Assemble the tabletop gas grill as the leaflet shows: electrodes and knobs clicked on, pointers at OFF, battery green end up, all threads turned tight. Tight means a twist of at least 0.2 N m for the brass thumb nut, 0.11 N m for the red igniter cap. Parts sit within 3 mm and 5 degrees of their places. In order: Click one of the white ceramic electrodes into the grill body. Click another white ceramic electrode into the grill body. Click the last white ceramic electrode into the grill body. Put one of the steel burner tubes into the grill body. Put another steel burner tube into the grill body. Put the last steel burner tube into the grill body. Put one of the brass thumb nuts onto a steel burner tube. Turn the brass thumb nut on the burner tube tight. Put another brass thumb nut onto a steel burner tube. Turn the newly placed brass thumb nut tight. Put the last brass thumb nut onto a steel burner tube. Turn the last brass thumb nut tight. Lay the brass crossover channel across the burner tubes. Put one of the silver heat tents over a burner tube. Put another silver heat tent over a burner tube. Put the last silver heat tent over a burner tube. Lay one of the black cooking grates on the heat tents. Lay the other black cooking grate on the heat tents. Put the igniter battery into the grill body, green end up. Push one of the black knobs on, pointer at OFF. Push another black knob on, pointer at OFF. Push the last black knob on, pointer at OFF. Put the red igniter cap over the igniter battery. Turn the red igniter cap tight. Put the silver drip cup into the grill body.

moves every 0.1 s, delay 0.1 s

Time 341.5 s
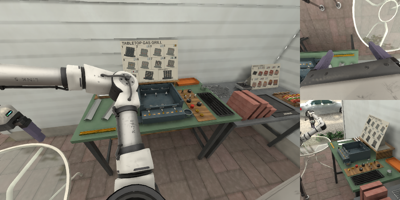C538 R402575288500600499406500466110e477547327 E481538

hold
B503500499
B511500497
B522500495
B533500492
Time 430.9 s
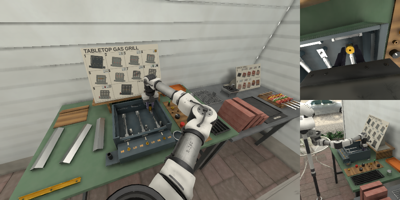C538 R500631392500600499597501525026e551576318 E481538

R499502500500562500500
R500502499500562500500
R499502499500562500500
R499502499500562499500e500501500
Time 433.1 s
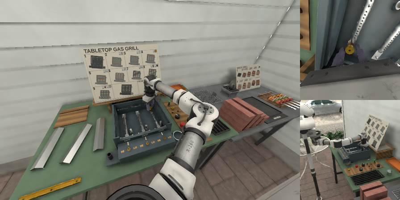C538 R500631391500600499441499419036e551573317 E481538

R500498501500471500500
R500499501500455500500
R499500500500444500500
R499500500500440500500
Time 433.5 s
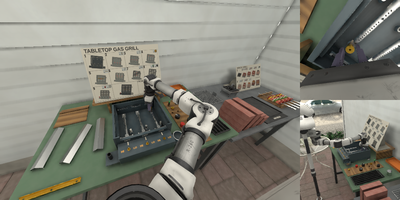C538 R500631392500600499486499401036e551573317 E481538

R500500500500439500500
R500501500500440500500
R500501500500440500500e500507501
R500500500500440500500
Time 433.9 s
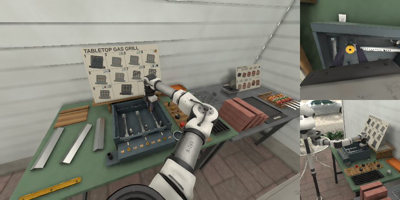C538 R499631392500600500567500426036e551574317 E481538

R500500500500439500500
R500500500500439500500
R500500500500440500500
R500500500500440500500
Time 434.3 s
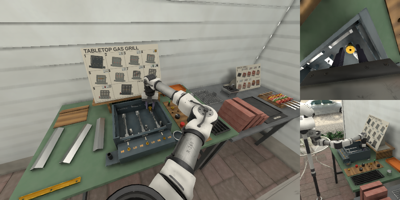C538 R499631392500600500600501504036e552576318 E481538

R500500500500440500500
R500500500500440500500
R500500500500440500500
R500500500500439500500
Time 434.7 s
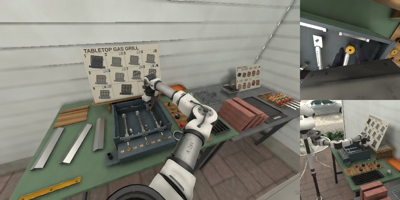C538 R499631392499600500562501579036e552576318 E481538

R500500500500439500500e499505502
R500500500500440500500
R500500500500440500500
R501501499500440500500
